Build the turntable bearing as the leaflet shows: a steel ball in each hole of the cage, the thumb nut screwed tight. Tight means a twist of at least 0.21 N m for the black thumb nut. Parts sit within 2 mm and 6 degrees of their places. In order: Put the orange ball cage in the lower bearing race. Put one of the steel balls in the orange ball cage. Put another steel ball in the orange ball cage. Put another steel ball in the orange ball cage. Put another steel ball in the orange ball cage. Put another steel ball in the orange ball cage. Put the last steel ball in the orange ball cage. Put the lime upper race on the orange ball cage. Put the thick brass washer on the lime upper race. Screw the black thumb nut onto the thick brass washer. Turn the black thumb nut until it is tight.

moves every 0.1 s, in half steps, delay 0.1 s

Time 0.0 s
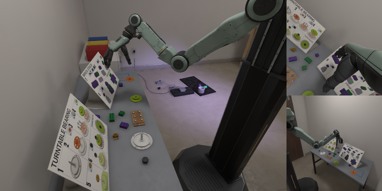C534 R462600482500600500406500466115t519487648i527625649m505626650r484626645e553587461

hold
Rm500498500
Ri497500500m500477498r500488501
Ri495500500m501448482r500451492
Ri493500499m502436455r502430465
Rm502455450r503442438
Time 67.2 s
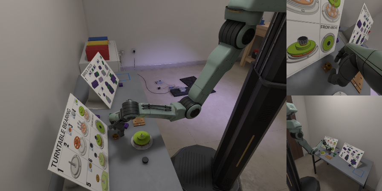C534 R464670409500600500441500581015t522532629i523580631m508553590r487548580e562635420

R497502499
R491512496
R484522493
R487526494
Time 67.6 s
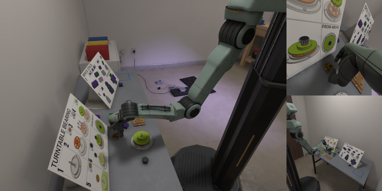C534 R463672408500600500441500581015t522532629i523580631m508553590r487548580e561635419

R493522497t500502500i500498500
R499514498t500505500i500495500
Ri500494500
Ri501494500
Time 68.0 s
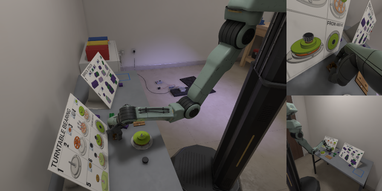C534 R461676407500600500441500581010t522535629i523577631m508553590r487548580e560634419

Ri501494500
Rt500498499i500499499
Rt500500498i500498498m500500499r500500499
Rt500502498i500498498m500499496r500500496
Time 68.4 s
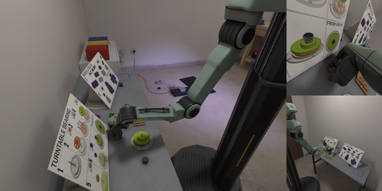C534 R461676407500600500441500581008t522536629i524573631m508553590r487548580e560634419

Rt501503499i501496499
R500498500m500500496r500500496
R500480500t500501499i500497499m500500496r500500497
R503460501r500501497
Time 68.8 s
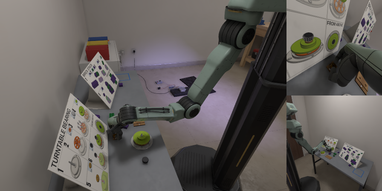C534 R461676407500600500441500581007t523536629i524573631m508552585r487548575e560634419

R517448497500490500500m500501497
R537448492500478500500m500501499
R552466490500470500500
R561488489500466500500
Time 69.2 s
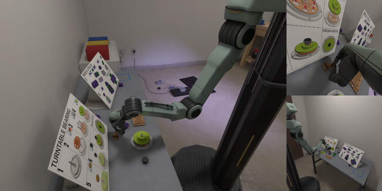C534 R467665406500600500433500574008t522536628i524573631m508553582r487549573e563636420

R565498487500464500500
R564500486499462498500t500502499i501496498m500500499r500500499
R563500488501462497500
R565498487500464500500t500503499m500500498r500501498
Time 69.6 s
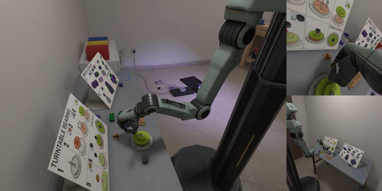C534 R481664403500600500415500552008t522536629i524573631m508553581r487549572e577642425

R564498486500464500500m500500498r500501498
R560498488499466498500m500500498r500501498
R548500490499472498500m500500498
R534500494499480498500
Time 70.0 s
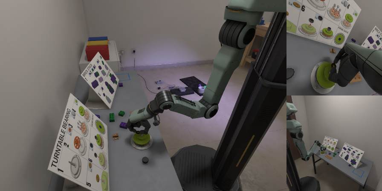C534 R494663401499600500404499528008t522536629i524573631m508553579r487551570e591645431

R517500497499490498500t500502499
Rt500501499i500497499m500500501r500500501
Rm500500502r500499502
Rm500500503
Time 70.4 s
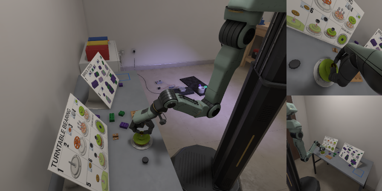C534 R497663400500600500402500521008t522536629i524573631m508553579r487551570e595646433

R501502502r500499502
R501510502
R501518502
R501520502
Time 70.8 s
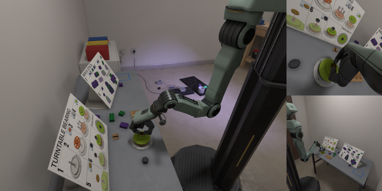C534 R498665400500600500402500521008t522536629i524573631m508553581r487549573e596646434

R500518500i501498499m500500501
R500510500i500499500m500500501
R500504500t500499500i500501500m500500499
Rm500500499
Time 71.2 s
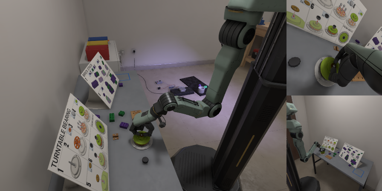C534 R498668400500600500402500521008t522536629i524573631m508553582r487549573e597646435

Rt500498500i500501500
Rt500498500i500502500
Rt500497500i499504500m500500501r500500501
R500500500t500497500i499506500m500500505r500499504
